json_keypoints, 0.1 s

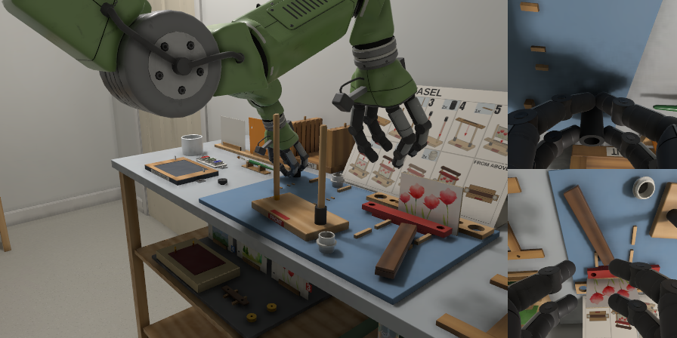R 508 -215 212, 34 -2 -94, 4 100 0, 30, tips 18 -23 146, 18 23 147, -18 23 146, -18 -23 146. L 716 238 36, 42 3 -91, -6 100 0, 0, tips 19 9 143, 18 -5 141, -18 -17 145, -18 17 145. Base. Camera -61 -593 381, 58 76 -29, 79 -62 -2
{"right": {"points": [466.6, -213.2, 324.5, 506.5, -240.2, 211.8, 508.6, -190.5, 211.6], "thumb": [18.4, -22.6, 146.3], "index": [18.4, 23.1, 146.8], "middle": [-18.4, 22.9, 146.2], "ring": [-18.4, -22.7, 146.4]}, "left": {"points": [665.1, 234.8, 145.0, 715.3, 247.9, 36.3, 716.5, 228.0, 36.3], "thumb": [18.7, 9.3, 142.5], "index": [18.4, -5.3, 141.1], "middle": [-18.4, -16.8, 145.2], "ring": [-18.4, 16.8, 145.4]}, "base": [0.0, 0.0, 0.000]}

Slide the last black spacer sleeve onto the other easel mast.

{"right": {"points": [466.6, -213.2, 324.5, 506.5, -240.4, 211.8, 508.6, -190.4, 211.6], "thumb": [18.7, -22.7, 147.1], "index": [18.4, 23.3, 146.7], "middle": [-18.4, 22.9, 146.0], "ring": [-18.4, -22.8, 146.4]}, "left": {"points": [665.1, 234.8, 145.1, 715.4, 247.9, 36.4, 716.6, 228.0, 36.4], "thumb": [18.7, 9.8, 142.8], "index": [18.4, -6.0, 141.5], "middle": [-18.4, -5.3, 140.7], "ring": [-18.4, 3.5, 140.2]}, "base": [-0.1, 0.0, 0.000]}
